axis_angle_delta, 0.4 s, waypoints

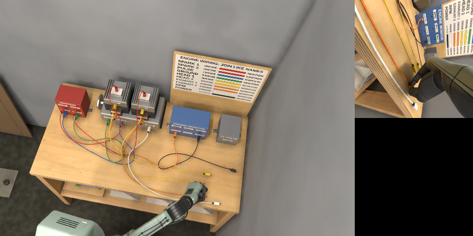R 495 -341 20, 13 -60 -79, 98 18 3, 0, tips 18 44 148, 22 70 151, 8 53 78, -13 50 70. Base. Camera 36 -247 1746, 43 8 -90, 30 -95 6

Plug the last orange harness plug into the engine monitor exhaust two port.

position: 1.3 0.8 7.0; rotation: -0.07 0.06 1.00 15.3; gripper: 0.0; thumb: 0.7 2.9 -1.2; index: 0.6 -3.2 -1.5; middle: 0.0 0.1 -0.2; ring: 0.0 0.3 -0.3
base: 0.0 0.0 0.0
